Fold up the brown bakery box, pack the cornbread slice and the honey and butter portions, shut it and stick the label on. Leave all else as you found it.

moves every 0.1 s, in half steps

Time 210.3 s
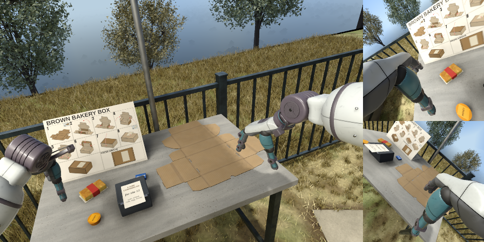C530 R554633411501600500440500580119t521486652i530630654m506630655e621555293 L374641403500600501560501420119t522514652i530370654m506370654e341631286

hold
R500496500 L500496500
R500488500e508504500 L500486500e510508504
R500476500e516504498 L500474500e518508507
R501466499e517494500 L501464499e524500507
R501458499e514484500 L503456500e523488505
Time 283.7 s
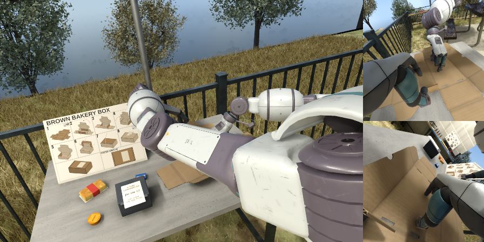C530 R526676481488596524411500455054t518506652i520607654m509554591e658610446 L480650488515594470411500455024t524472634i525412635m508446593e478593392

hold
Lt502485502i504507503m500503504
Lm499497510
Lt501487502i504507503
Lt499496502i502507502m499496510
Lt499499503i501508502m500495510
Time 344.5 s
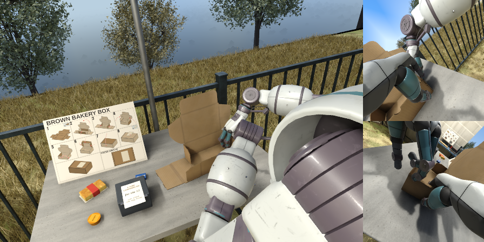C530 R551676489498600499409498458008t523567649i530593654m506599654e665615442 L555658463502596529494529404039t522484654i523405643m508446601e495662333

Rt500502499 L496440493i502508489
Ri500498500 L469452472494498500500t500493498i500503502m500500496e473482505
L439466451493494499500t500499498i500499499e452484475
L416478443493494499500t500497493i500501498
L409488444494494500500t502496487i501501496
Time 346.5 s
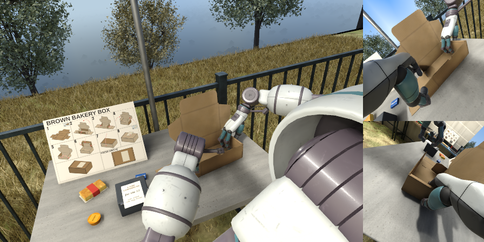C530 R551676488499600499409499458009t523566649i530593654m506599654e665615442 L498653434499598521508521403024t524472633i525411635m508446592e462645296

hold
hold
hold
R511516506
R521516510
R528516514t500503499e517492500
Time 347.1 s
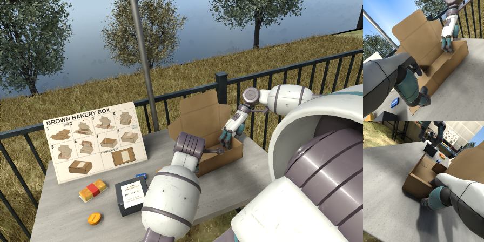C530 R552676489499600499409498458009t523569648i530596654m506599654e666615442 L497653433499598521508521403024t524472633i525411635m508446592e462645295

R531516514
R523516511 L501500501
R513516504
hold
hold
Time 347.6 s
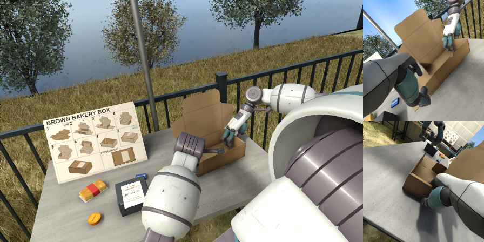C530 R555676491498600499409498458008t523569648i530596654m506599654e668614442 L498653433499598521508521403024t524472633i525411635m508446592e462645295

L504530513
L509558523
L509578525499502501500
L500572525
L488548535500510500500
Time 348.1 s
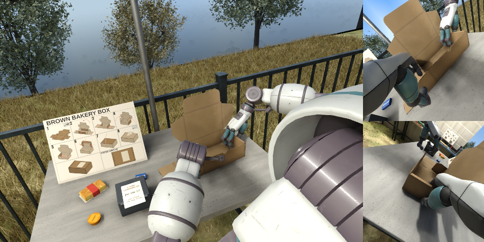C530 R555676491498600499409498458008t523569648i530596654m506599654e668614442 L499664437499598520507520402024t524472633i525411635m508446592e466649296

L478520546500520500500
L478502546500528500500m500500501
L488500538500536500500
L498500531501540499500
L500498531501540499500
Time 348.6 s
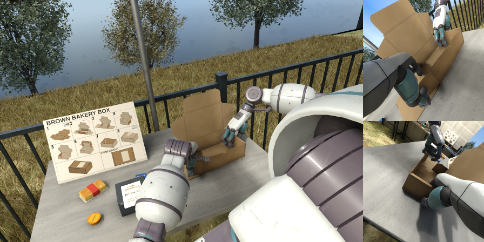C530 R555676491499600499409498458008t523569649i530596654m506599654e668614442 L496668447503598520482520404024t524473634i525411635m508446593e458641304

Ri500496500 L506500531500540497500
L509500534500542497500t500499499
L513500532500542497500
L517498531500540497500
L522498527500540497500
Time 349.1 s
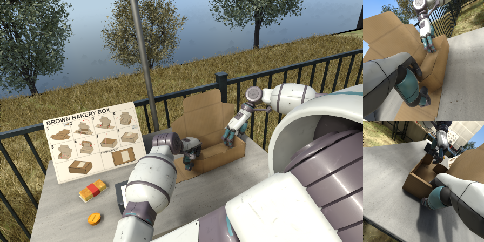C530 R555676491499600499409498458008t523569649i530595654m506599654e668614442 L498668454509598518452520414024t524473633i525411635m508446593e453634315

L524500527499540499500
L529500522499540499500
L531500519499540499500
L534500514499540499500t500499500
L537500511499540499500
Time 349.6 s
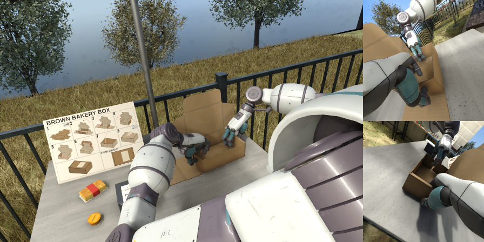C530 R555676491499600499409498458008t523569649i530595654m506599654e668614442 L506668459516598513424521439024t524472633i525411635m508446593e456633330

L541500507500538500500
L544502504500532500500
L554502497499518499500
L559502491497506500500
L542502491
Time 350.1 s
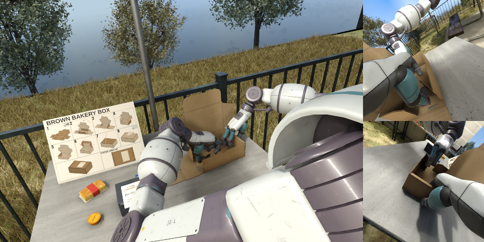C530 R555676491499600499409498458008t523569649i530595654m506599654e668614442 L518668459519598509412521457024t524472633i525411635m508446593e460634338

Ri500497500 L517500497
hold
L499502501t501499499
L494502503
L475502509t501499500
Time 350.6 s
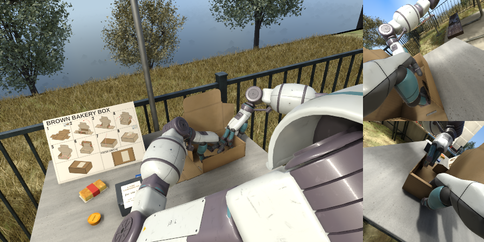C530 R555676491499600499409498458008t523569649i530595654m506599654e668614442 L520668458518598509412520457023t524472633i525411635m508446593e460634338

L452500512
L436500505
L438502495t501500500
L453502488t500501500
Rt500502499 L467502485
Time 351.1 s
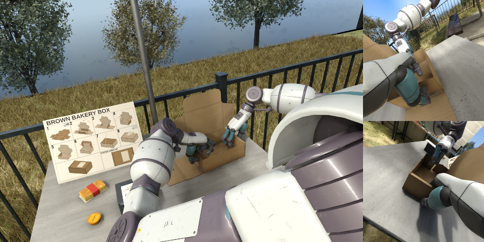C530 R555676491499600499409498458008t523569649i530595654m506599654e668614442 L508668458519598509412521457022t525471633i525411635m508446593e457632336

L476502482
L480500480
L480484478e480484478
L476464473
L461444471
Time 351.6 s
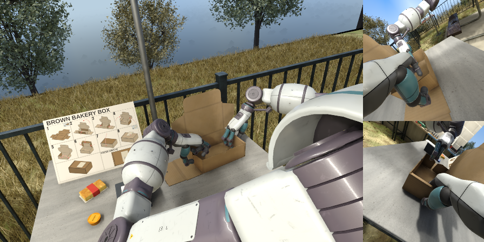C530 R555676491498600499409498458008t523569648i530596654m506599654e668613442 L502666453518598509412520456023t525472633i525411635m508446593e453629330

L447444468
L429452473
L418472478497502503500
L409492484496500504500
L408506491496500504500
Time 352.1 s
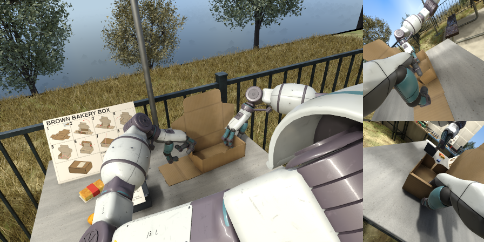C530 R555676491499600499409498458008t523569648i530596654m506599654e668613442 L484654445517598508412519457023t524472633i525411635m508446593e446622323

L407516493496500507500
L412526495
L435550495497500506500e494494497
L462570496
L484554499
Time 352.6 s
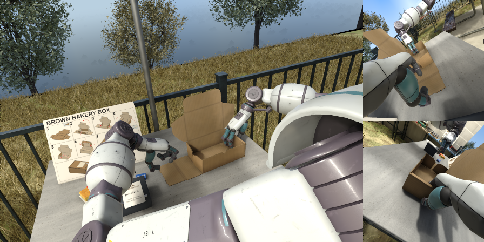C530 R555676491498600499409498458008t523569648i530596654m506599654e668614442 L465664443513599506411515456023t524472633i525411635m508446593e444620322

L496522501
hold
hold
hold
hold
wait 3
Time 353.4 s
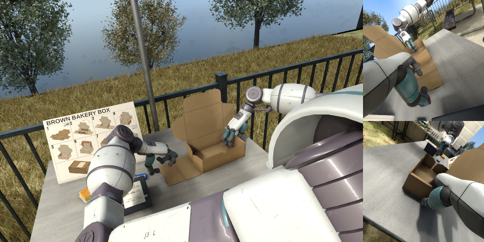C530 R555676491499600499409498458008t523569648i530596654m506599654e668614442 L464667443513599506411514456023t524472633i525411635m508446593e444621322

L500530517500504500500
L500558528500508500500
L502562524
L500544511
L499532501
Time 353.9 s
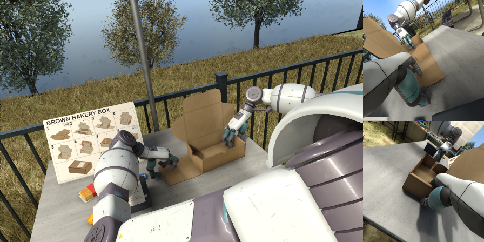C530 R555676491498600499409498458008t523569648i530596654m506599654e668614442 L464677447513599505410514459023t524472633i525411635m508446593e448624328

L501530499
L507520504
L516510510
L523506511
L521506510
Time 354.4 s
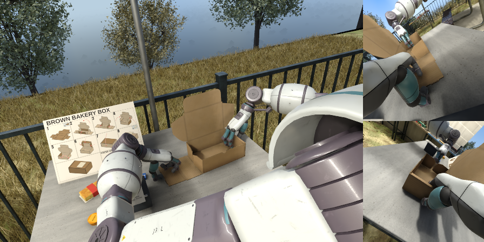C530 R556676491499600499409498458008t522569648i530596654m506599654e668614442 L467680448512599506410514459023t524472632i525411635m508446593e450626328

L514506508t500501501
hold
L507508504t499499501
hold
Lt499498500
L507500504t499497500
